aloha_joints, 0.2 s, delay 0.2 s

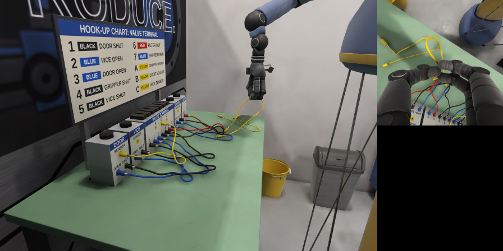R joints 82 96 -111 140 -70 -22 32, 315 -512 1027, 0 -1 -100, -12 99 -1, 0, tips 0 -9 158, 15 5 160, -15 5 160. Torso joints 940. Base. Camera 673 596 1287, -3 -94 -33, -100 3 0
[1.428, 1.682, -1.942, 2.441, -1.217, -0.386, 0.567, 0.00, 0.000, -0.009, 0.158, 0.015, 0.005, 0.160, -0.015, 0.005, 0.160, 0.940, 0.000, 0.000, 0.000]

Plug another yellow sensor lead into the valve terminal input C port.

[1.433, 1.699, -1.929, 2.442, -1.229, -0.371, 0.572, 0.00, 0.000, -0.005, 0.155, 0.015, 0.002, 0.158, -0.015, 0.001, 0.158, 0.940, 0.000, 0.000, 0.000]
